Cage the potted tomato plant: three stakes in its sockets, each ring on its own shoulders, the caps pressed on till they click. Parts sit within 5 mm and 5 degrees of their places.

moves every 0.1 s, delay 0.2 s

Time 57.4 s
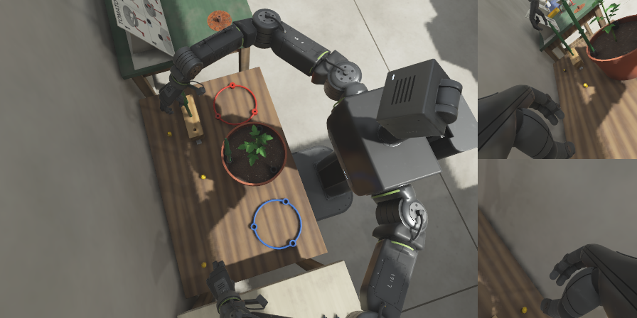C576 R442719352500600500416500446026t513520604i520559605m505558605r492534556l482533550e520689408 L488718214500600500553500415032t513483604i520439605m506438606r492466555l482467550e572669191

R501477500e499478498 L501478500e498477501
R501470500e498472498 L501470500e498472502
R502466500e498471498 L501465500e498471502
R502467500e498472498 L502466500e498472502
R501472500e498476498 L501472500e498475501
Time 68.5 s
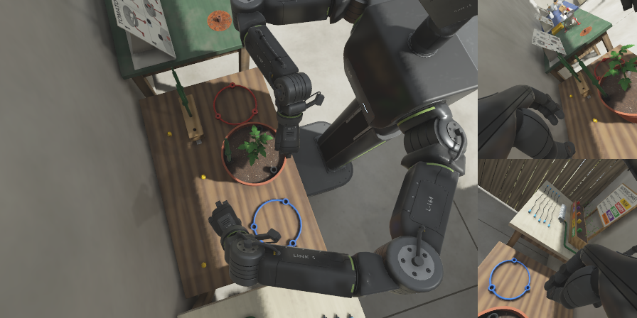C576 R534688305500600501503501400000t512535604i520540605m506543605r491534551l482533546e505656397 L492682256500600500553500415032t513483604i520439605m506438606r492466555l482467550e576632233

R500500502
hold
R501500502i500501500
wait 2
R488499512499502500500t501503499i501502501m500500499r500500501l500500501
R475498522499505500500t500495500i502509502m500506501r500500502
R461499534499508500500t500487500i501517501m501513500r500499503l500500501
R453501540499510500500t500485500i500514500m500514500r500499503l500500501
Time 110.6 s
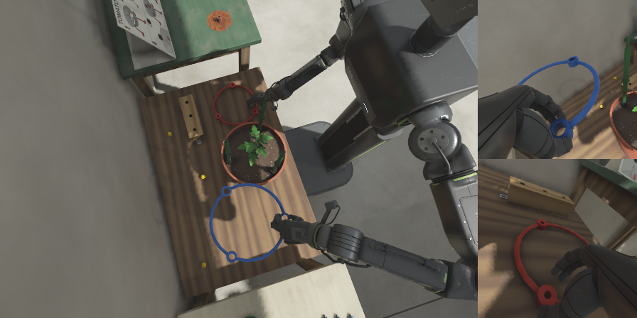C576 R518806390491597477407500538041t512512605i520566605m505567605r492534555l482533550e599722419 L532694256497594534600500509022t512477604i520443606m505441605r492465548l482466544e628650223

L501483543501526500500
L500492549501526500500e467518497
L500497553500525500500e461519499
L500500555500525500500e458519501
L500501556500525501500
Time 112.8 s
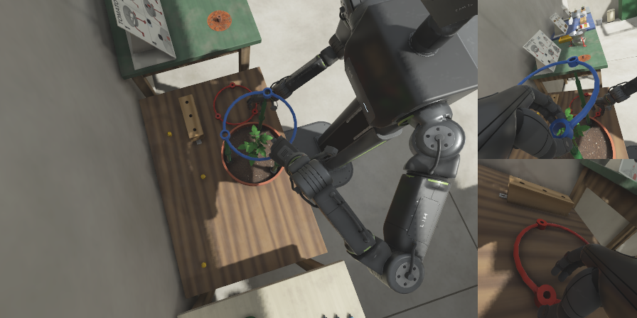C576 R518807390491597477407500538041t512512605i520566605m505567605r492534555l482533550e599722419 L533687305524594526574500433022t512477604i520443606m505441605r492465548l482466544e590668227

L502509501502499503500
R501500500 L503518501504498505500
L503526500504498505500
L503528500
L502528500501499502500t501484495m500510496r499499499l500499499
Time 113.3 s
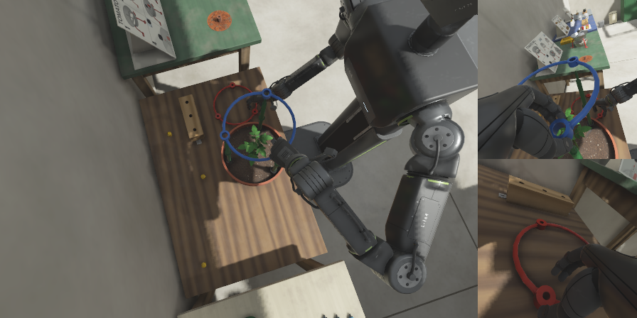C576 R517807390491597477407500538041t512512605i520566605m505567605r492534555l482533550e599722419 L533690305521594528575504434022t512477604i520443606m505441605r492465548l482466544e592669227

L501526501
L501519501
hold
hold
hold
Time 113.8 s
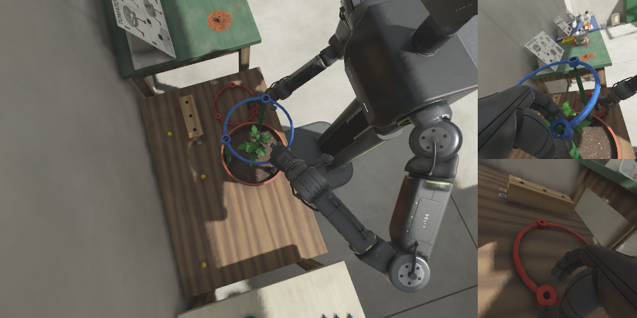C576 R517807390491597477407500538041t512512605i520566605m505567605r492534555l482533550e599722419 L534701305518594530575506434023t512478604i520443605m505442605r491465547l482465543e597673227

hold
L500507501
L500515501
L501521501
L501521501
L501516501
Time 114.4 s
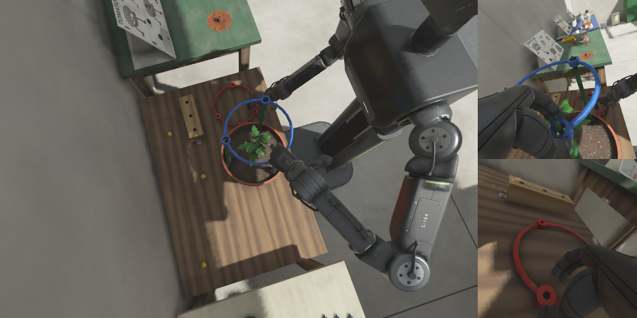C576 R517807390491597477407500538041t512512605i520566605m505567605r492534555l482533550e599722419 L534703305518594530575506435023t512478604i520443605m505442605r491465547l482465543e597674227

hold
hold
hold
hold
L501511500
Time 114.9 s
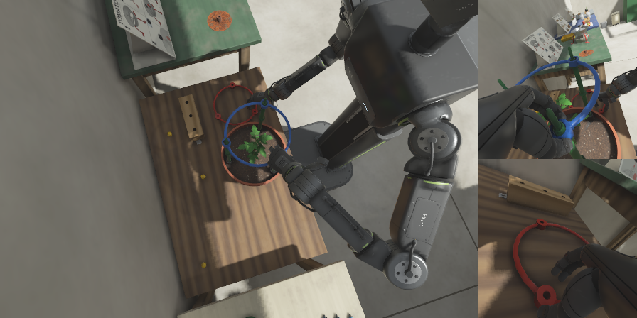C576 R517807390491597477407500538041t512512605i520566605m505567605r492534555l482533550e599722419 L533709305518594530575506435023t512478604i520443605m505442605r491465547l482465543e598676228

L501523500
L501533500e504508502
L501537501
L501539501
L502539501500500501500
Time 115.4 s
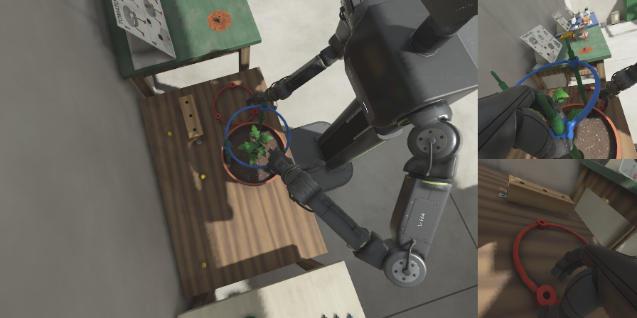C576 R517807390491597477407500538041t512512605i520566605m505567605r492534555l482533550e599722419 L533716305518594530575506434023t512478604i520443605m505442605r491465547l482465543e599678229

L502538501
L501534500
L501525501
L501515501t501487497i499508498m500507498r500499500
L501507501t500496499i500503499m500502499r500499500
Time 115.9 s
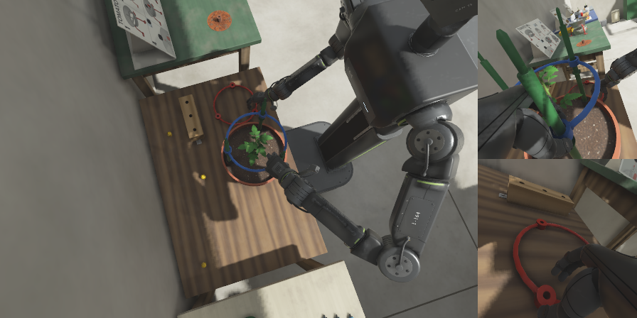C576 R517807390491597477407500538041t512512605i520566605m505567605r492534555l482533550e599722419 L534732305518594530575507434023t512478604i520443605m505442605r491465547l482465543e600683231

L501503500t500501500i500499500m500499500r500501500
Lt500501500m500499500r500501500
Lt500501500i500498500m500498500
Lt500502500i500498500m500498500
L501500501t500506500i500494500m500494500r500500501l500500501
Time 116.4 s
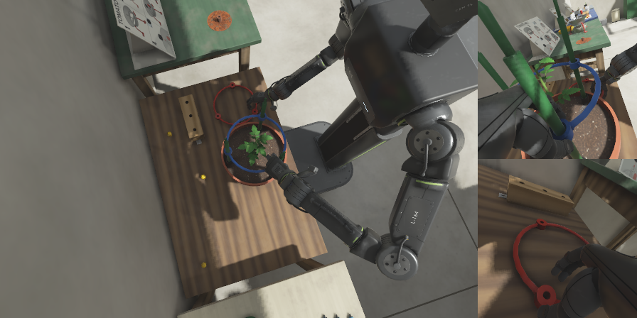C576 R517807390491597477407500538041t512512605i520566605m505567605r492534555l482533550e599722419 L534735305518594530575507435026t512480605i521442606m505440605r491465547l482465543e601685231

Lt500509500i499492500m500492500r500501503l501502502
Lt501507500m500495500r500501506l500501504
Ll500501503
hold
R500505500e496500500 Lr500500502l500500502
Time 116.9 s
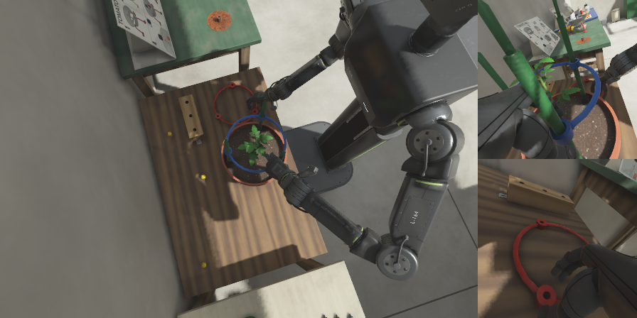C576 R517807390491597477407500538041t512512605i520566605m505567605r492534555l482533550e599722419 L534735305518594530575507435043t512488605i520433606m505432605r492466551l482467546e601685231

R500512499499500500500t500502500i500499500m500499500e491502499 Lr500500502l500500502
R500518499t500505500i500495500m500495500e487503498 Ll500500502
R501520499499501500500t500505500e486503498 Lr500500502
R501515500t500505500i500495500m500495500e488502498 Lr500500501l501500501
Rt500505500i500495500m500495500e493501499
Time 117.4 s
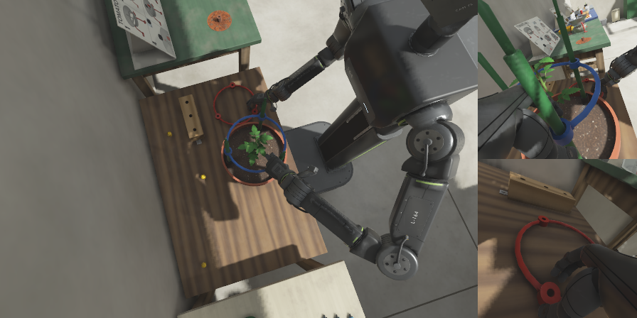C576 R517811390491597476407500538036t512515605i520563605m505564605r492534555l482533550e597722419 L534735305518594530575507435044t513489605i520433606m505432605r492466555l482467549e601685231

Rt500505500i500495500m500495500
Rt500505500i500495500m500495500 Ll500500501
Rt500501500i500499500m500495500
R501502500t500503499i499499500m500499500
Rt501511498i499496499m500496499r500500499l501500499
Rt501518495i499492498m500494498r500500497l501500498
R501497500t502519494i499491497m500492497 L499496499500500499500
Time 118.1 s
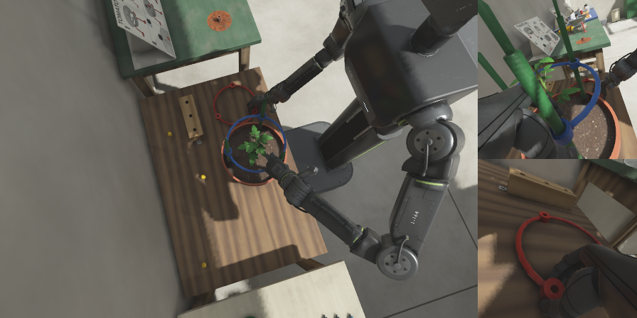C576 R517813390490597476408500538025t513520605i520557606m505558605r492534555l482533550e594723419 L534735305518594530575507435044t513489605i520433606m505432605r492466555l482467550e601685231

R500482501500500500500i499490497m499491497l501500498 L494486493498500497500
R498464501500499500500r500500498l501500498 L487476485496500496500
R493446502500495501500t501517495r500500498e504485541 L482470475496500496500
R489436503500491500500r500500498l500500498e495480551 L482470466
R483431503499487500500e482476557 L491472460
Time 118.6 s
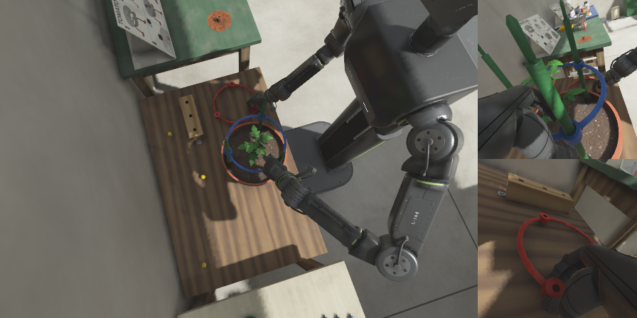C576 R517807390490597476408500538022t513523604i521557605m505558605r492534552l483533547e595722422 L531730302520594528575503434044t513489605i520433606m505432605r492466555l482467550e599684231

R478430502499484500500r500500498l500500498e471472557 L504474458
R476430501499482500500e463469554 L520477460
R474430499500481500500e457466550 L533479463
R473430496500481500500t500517495r500501498l500501499e452463544 L539481464
R472431494500480500500 L537482462499499501500
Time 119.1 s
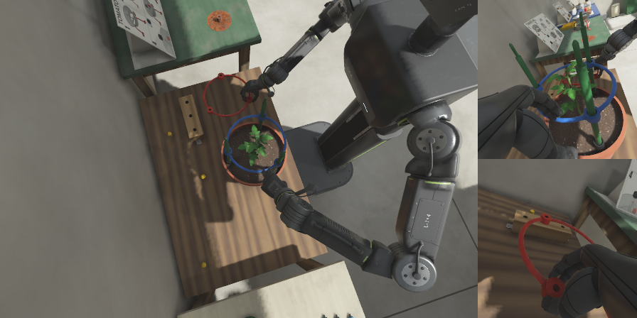C576 R508780391494597474402500520022t513523604i521557605m504558605r492533549l482533545e589712443 L531720286522594526576501434044t513489605i520433606m505432605r492466555l482467550e603675227

R471431492500480500500 L526485456496498503500
R471431492500480500500 L511488449492497505500
R471430491499480500500 L496491443489495508500
R472430492499481500500 L485493440487494510500
R475428494499481500500m501490497r499501499l500501499 L479494439485493511500
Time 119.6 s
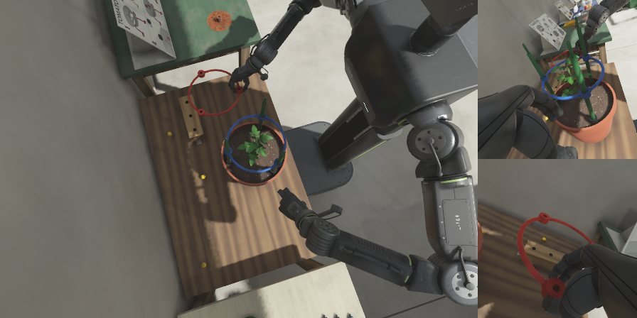C576 R497752388501597474400500494022t512523604i521556605m504558605r492534548l482534544e569698458 L541714269517596522577501436044t513489605i520433606m505432605r492466555l482467550e620661223

R479427498500481500500 L478495441485493510500
R484425501500481500500 L481496448486494509500
R488424504499481501500 L485497459489495507500
R492424507499481501500 L491498475493497505500
R495423508499481501500
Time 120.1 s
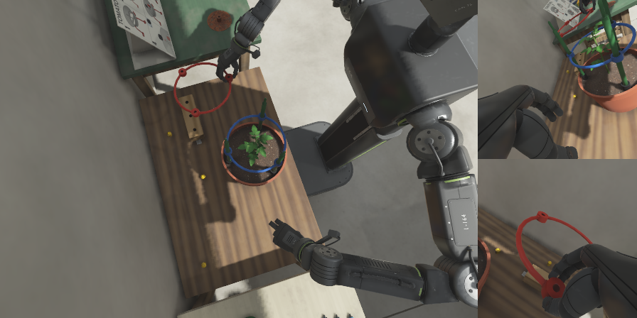C576 R488724387509597476405501468022t512523604i521556605m506559605r491535547l482535543e554679464 L533712245503600505582500443044t513489605i520433606m505432605r492466555l482467550e622657223

R498423508499481500500
R501426505499480500500
R507434497499478500500t502516495m499489496r500501500
R515445486499476500500
R523461474499474500500e476512484
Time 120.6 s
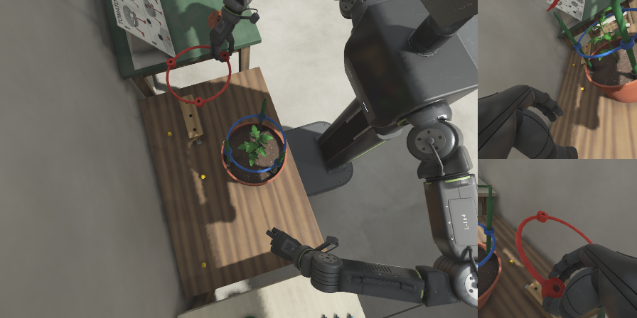C576 R487695389514597479417500445022t512523604i521556605m506559605r491535547l482535543e549663468 L531711240499600500583501445044t513489605i520433606m505432605r492466555l482467550e622657222

R530475464499473500500e474511482
R534487457500473500500e473505482
R538495452500474500500e472502481
R539499450500474500500e469500477
R541501449499474500500e469499476
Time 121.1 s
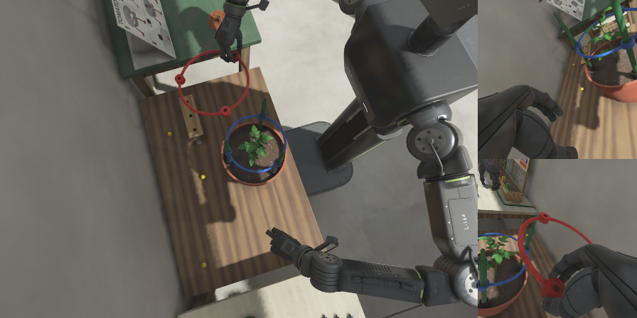C576 R497682377521597485441500419022t513523604i521556605m505558605r491536547l482535543e541666462 L530711240499600500583501445044t513489605i520433606m505432605r492466555l482467550e622657222

R542502448499474500500e467500472
R542505450499477500500e468501469
R539510456499483500500e473505469
R532512465499489500500e481509476
R521509478e489507485
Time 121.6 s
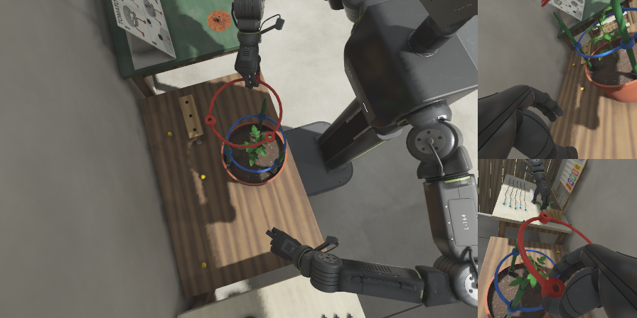C576 R513684357525597493471501404022t513523604i521556605m505558605r491536547l482535543e528666452 L531712240499600500583501445044t513489605i520433606m505432605r492466555l482467550e622657222

hold
hold
R502500500
hold
hold
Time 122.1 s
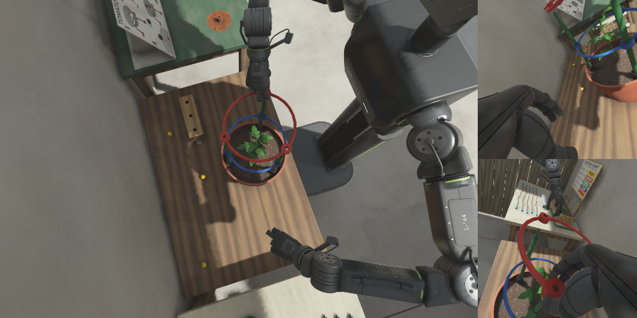C576 R519687350526597494478500402022t513523604i521556605m505558605r491536547l482535543e523668445 L531711240499600500583501445044t513489605i520433606m505432605r492466555l482467550e622657222

hold
R502505502498500504500
R503512503496500507500
R504518504495500508500
R504522505496500508500
R503523504
R502523502
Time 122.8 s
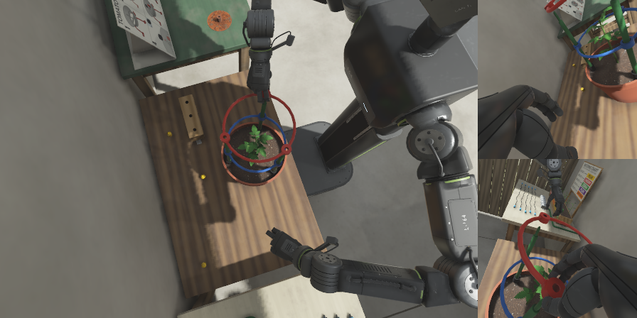C576 R519690350520598491478496403022t513523604i521556605m505558605r491536547l482535543e526669448 L531712240499600500583501445044t513489605i520433606m505432605r492466555l482467550e622657222

R501516501
hold
hold
hold
hold
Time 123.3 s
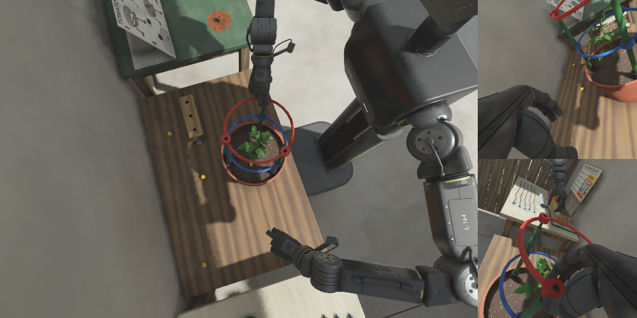C576 R520698351516598490478493403022t513523604i521556605m505558605r491536547l482535543e529671450 L531712240499600500583501445044t513489605i520433606m505432605r492466555l482467550e622657222

hold
hold
R501508501
R501516501
R501517501
R501512501t501512497i498492498m500492496
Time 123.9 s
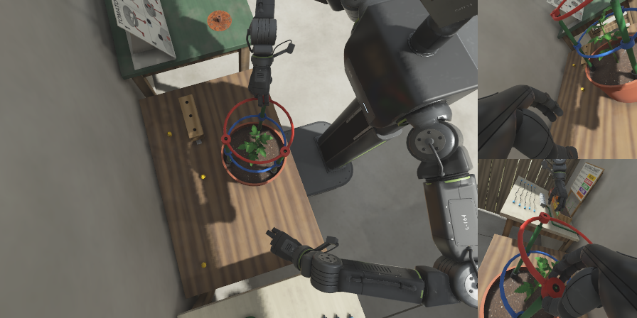C576 R520699351516598490478493403022t513523604i521556605m505558605r491536547l482535543e529671450 L531712240499600500583501445044t513489605i520433606m505432605r492466555l482467550e622657222

R500506501t500504499i499497499m500497499
R501503501t500499500i500501500m500501500
Ri500502500m500502500
R501501501t500499500i500502500m500502500
Rt500498500i500502500m500502500
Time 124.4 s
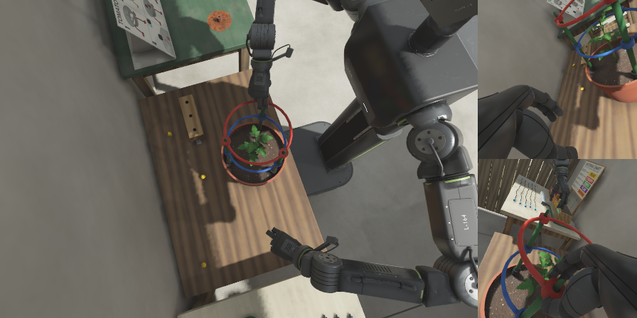C576 R520704351516598490478493403025t513521604i520558605m505559605r491536547l482535543e530673451 L531711240499600500583501445044t513489605i520433606m505432605r492466555l482467550e622657222

Rt500494500i500505500m500505500r500499501l500500501
Rt500491500i500508500m500507500r500498503l501498502
Rr500499505l500499504
Rm501503500l500499503
R501497500r500500502
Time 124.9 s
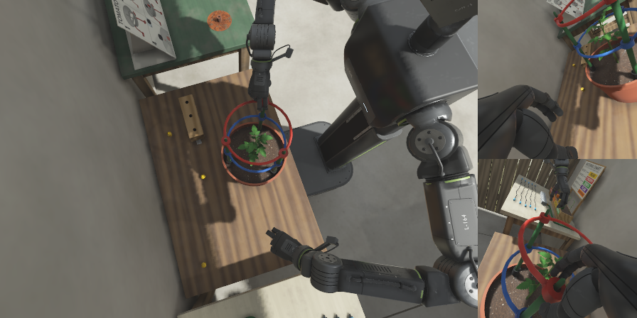C576 R520704351516598489478493403039t512514604i520565605m505566605r491534549l482533544e530673451 L531712240499600500583501445044t513489605i520433606m505432605r492466555l482467550e622657222

R501486500r500500502l500500501
R500473502l501500501
R493462508502501501500r500500502l501500501
R484457515504503503500r500500502l500500501
R472460524506505504500l500500501
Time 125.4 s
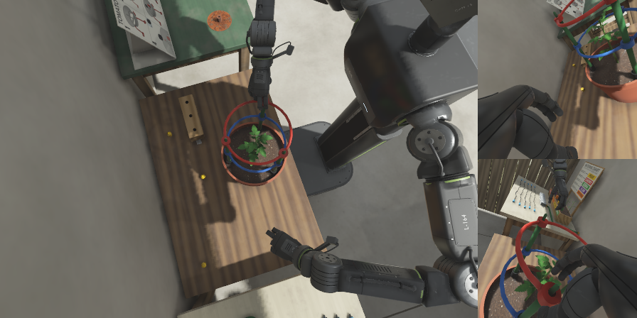C576 R519699351516598489478493403043t512511604i520567605m506568605r491534553l482533548e529672450 L531712240499600500583501445044t513489605i520433606m505432605r492466555l482467550e622657222

R464465531507507505500l500500501
R459469536506508506500r500500501l500500501
R457471538505508507500
R457472539503508507500l501500501
R458473538503508507500
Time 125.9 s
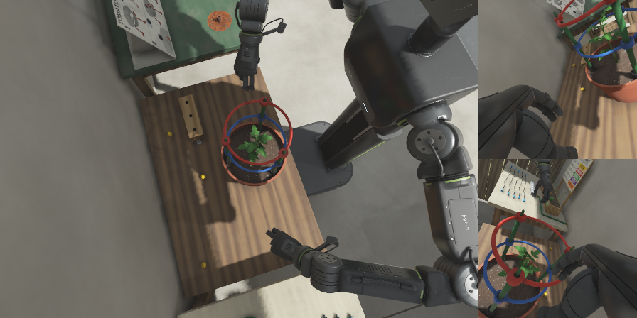C576 R507684361509599496471499404043t512511604i520567605m506568605r491534555l482533549e529664453 L531712240499600500583501445044t513489605i520433606m505432605r492466555l482467550e622657222

R464476533503507506500e506484508
R471481526502506505500e505484507
R482488517
R491493509501502502500
R497497504
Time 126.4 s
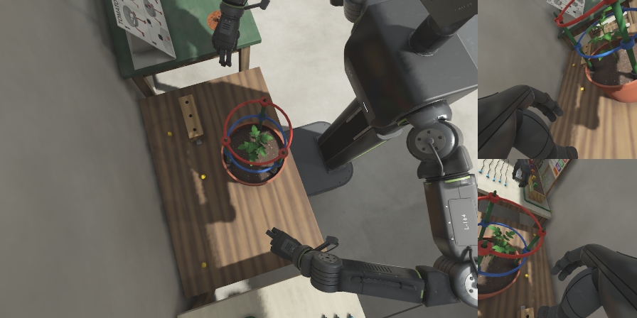C576 R491675375501600499461500408043t512511604i520567605m506568605r491534556l482533550e532657457 L531712240499600500583501445044t513489605i520433606m505432605r492466555l482467550e622657222

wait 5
R502500500
hold
hold
hold
B501500500
B508499500
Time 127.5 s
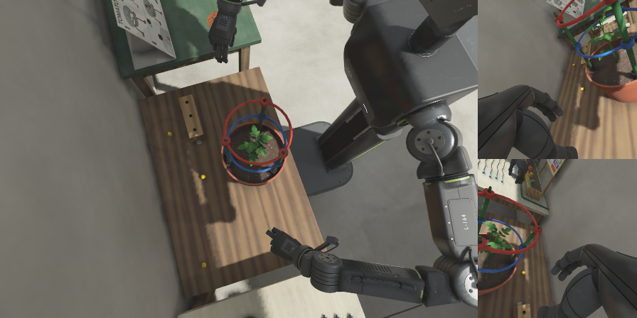C576 R489674376500600500461500408043t512511604i520567605m506568605r491534556l482533550e533656458 L531711240499600500583501445044t513489605i520433606m505432605r492466555l482467550e622657222

R501499501 B520499501
B532498502
B537498502
B535498502
B525499501
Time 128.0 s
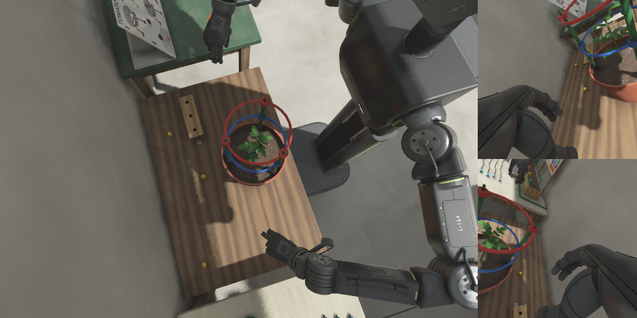C576 R484673374499600500461499408043t512511604i520567605m506568605r491534556l482533550e525656456 L525711238499600500584501445044t513489605i520433606m505432605r492466555l482467550e615658221

hold
hold
hold
hold
hold
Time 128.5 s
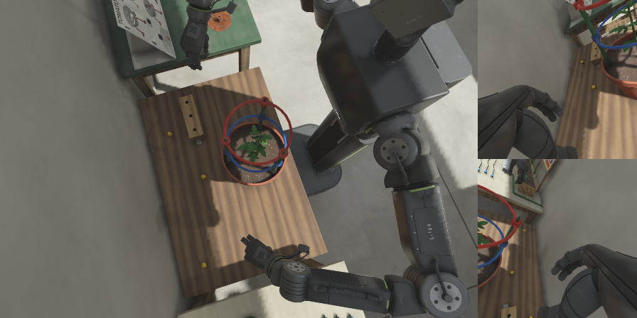C576 R471674371500600500461500408043t512511604i520567605m506568605r491534556l482533550e515655454 L513712235499600500584501445044t513489605i520433606m505432605r492466555l482467550e606657218

hold
hold
hold
hold
hold
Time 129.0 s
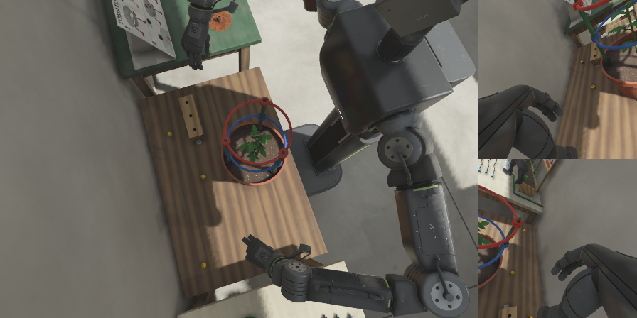C576 R471674371500600500461500408043t512511604i520567605m506568605r491534556l482533550e515656453 L513712235500600500584500445044t513489605i520433606m505432605r492466555l482467550e606658218

hold
hold
hold
hold
R502500501 L502500501
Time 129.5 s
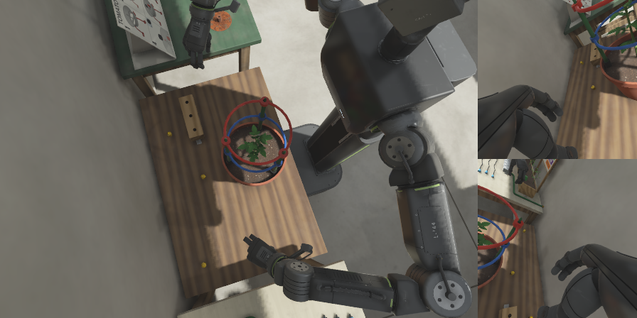C576 R472674371500600500461500408043t512511604i520567605m506568605r491534556l482533550e515656453 L514712235499600500584501445044t513489605i520433606m505432605r492466555l482467550e606658218

R502504501e499505499 L502504501e499506500
R501509501e499510499 L501509500e499511500
R500515500e499516499 L500515500e499517500
R500520500e499521499 L500520500e499521500
R501526500e500524500 L501526501e499525500
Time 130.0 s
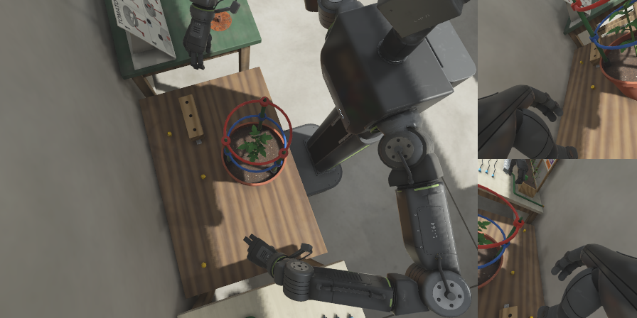C576 R472675371500600500461500408043t512511604i520567605m506568605r491534556l482533550e515657453 L514713235499600500584501445044t513489605i520433606m505432605r492466555l482467550e606659218

R502531501e501527501 L501531501e499528500
R502531501e501529501 L501531501e499530500
R501530501e500530500 L501530501e499530500
R501528501e499529499 L501528501e499529500
R501528500e499529499 L501528500e499529500
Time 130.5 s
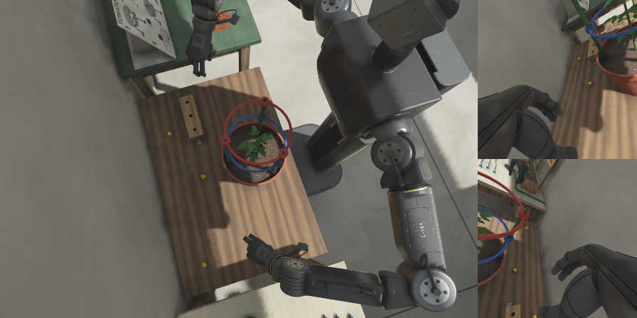C576 R472686371500600500461500408043t512511604i520567605m506568605r491534556l482533550e515666453 L514723235499600500584501445044t513489605i520433606m505432605r492466555l482467550e606668218

R501528500e499529499 L501527500e499529500
R501528500e499529499 L501528500e499530500
R501527501e499528499 L501527501e499529500
R501527501e499528500 L501528501e499529500
R501528501e499529500 L501528501e499530500
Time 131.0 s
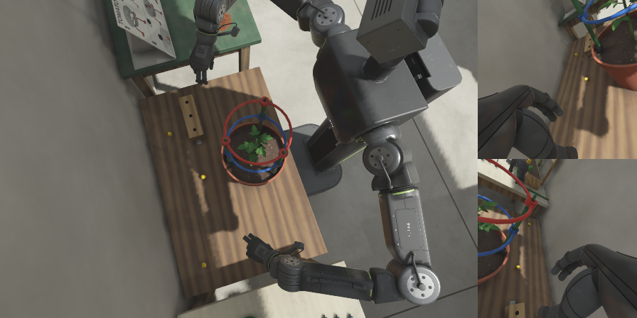C576 R472697371500600500461500408043t512511604i520567605m506568605r491534556l482533550e515678453 L514735235499600500584501445044t513489605i520433606m505432605r492466555l482467550e605680218

R501529501e499530499 L501529500e499531500
R501530501e499531499 L501529500e499531500
R501530500e499531499 L501530500e499531500
R501528500e499530499 L501528501e499530500
R501528500e499529499 L501527501e499529500
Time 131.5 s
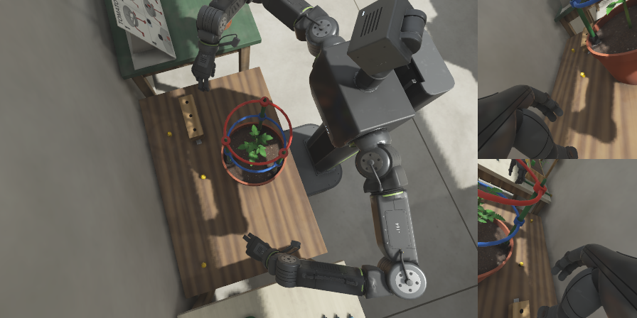C576 R472709371500600500461500408043t512511604i520567605m506568605r491534556l482533550e515690453 L514747235499600500584501445044t513489605i520433606m505432605r492466555l482467550e605692218

R501527501e500528500 L501527501e499529500
R501528501e500528500 L501528500e499529500
R501527501e499528499 L501527500e499529500
R501527500e499529499 L501527500e499529500
R501526500e499528499 L501526501e499528500
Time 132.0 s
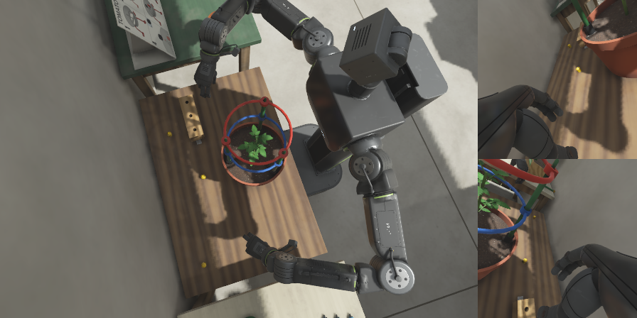C576 R472721371500600500461500408043t512511604i520567605m506568605r491534556l482533550e515701453 L514759235499600500584501445044t513489605i520433606m505432605r492466555l482467550e606703218

R501525500e499527499 L501526501e499527500
R501525501e500526500 L501525501e499527500
R501526501e500526500 L501525500e499527500
R501525501e499526500 L501524500e499527500
R501522500e498527498 L501522500e500527500
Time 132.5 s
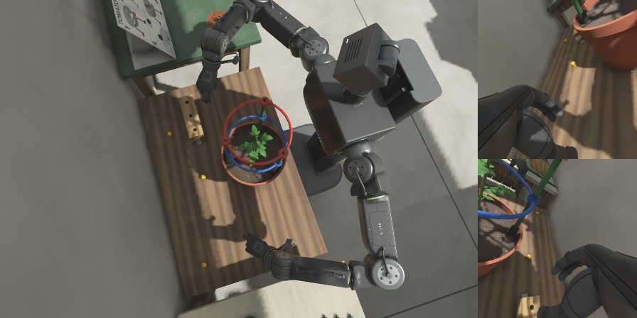C576 R472732371500600500461500408043t512511604i520567605m506568605r491534556l482533550e515712453 L514770235499600500584501445044t513489605i520433606m505432605r492466555l482467550e606714218

R501518500e498524498 L500518500e500524500
R501512500e498517498 L501512501e499517500
R501507501
hold
hold
